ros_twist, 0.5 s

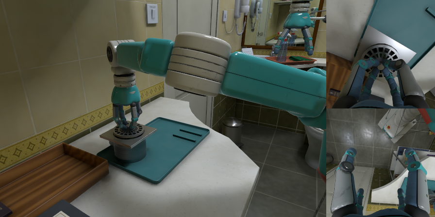R 419 21 288, 0 0 -100, 0 100 0, 126, tips 0 -73 123, 72 0 123, 0 72 123, -72 0 123. L 393 648 107, 1 1 -100, 35 -94 0, 12, tips 0 14 123, 13 0 123, 0 -12 123, -13 0 123. Base. Camera -227 746 400, 88 -30 -36, -33 -94 -2

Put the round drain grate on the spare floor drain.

right_twist: {linear: {x: 0.000, y: 0.000, z: 0.000}, angular: {x: 0.00, y: 0.00, z: 0.00}}
right_gripper: {position: 0.126}
right_thumb: {thumb_x: 0.000, thumb_y: 0.000, thumb_z: 0.000}
right_index: {index_x: 0.000, index_y: 0.000, index_z: 0.000}
right_middle: {middle_x: 0.000, middle_y: 0.000, middle_z: 0.000}
right_ring: {ring_x: 0.000, ring_y: 0.000, ring_z: 0.000}
left_twist: {linear: {x: 0.000, y: 0.000, z: -0.020}, angular: {x: 0.00, y: 0.00, z: 0.00}}
left_gripper: {position: 0.000}
left_thumb: {thumb_x: 0.000, thumb_y: 0.000, thumb_z: 0.000}
left_index: {index_x: 0.000, index_y: 0.002, index_z: 0.001}
left_middle: {middle_x: 0.000, middle_y: 0.000, middle_z: 0.000}
left_ring: {ring_x: -0.001, ring_y: 0.002, ring_z: 0.002}
cmd_vel: {linear: {x: 0.000, y: 0.000}, angular: {z: 0.000}}
